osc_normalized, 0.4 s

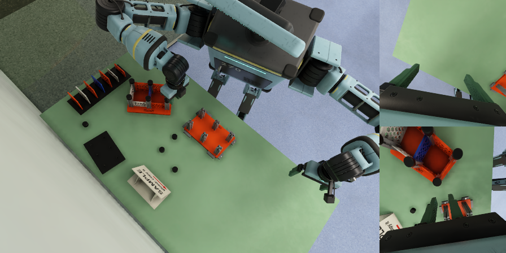R 345 -207 132, 0 0 -100, -95 31 0, 28. L 439 385 152, 0 0 -100, 0 -100 0, 110. Base. Camera 815 1 1028, -39 -10 -91, -42 90 8

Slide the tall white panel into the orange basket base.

[0.170, -0.549, 0.001, 0.000, 0.000, 0.000, 0.50, 0.000, 0.000, 0.000, 0.000, 0.000, 0.000, -1.00, 0.000, 0.000, 0.000]
